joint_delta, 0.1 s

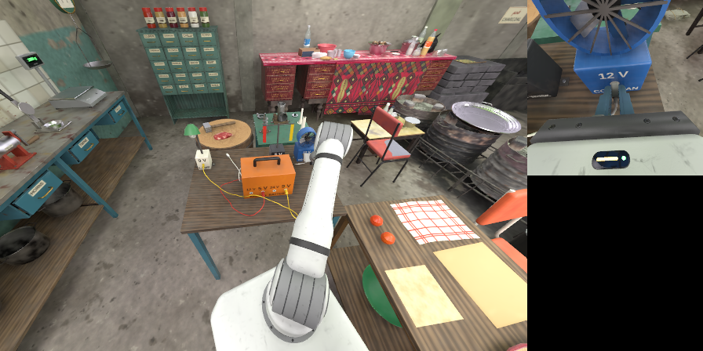R joints 45 60 80 112 23 49, 671 -499 54, 74 -24 -63, -31 -95 -1, 12. Torso joints 523. Base. Camera -2 115 757, 64 -30 -71, -42 -91 0

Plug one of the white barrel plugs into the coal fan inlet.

R501499502498501500515 B500500500
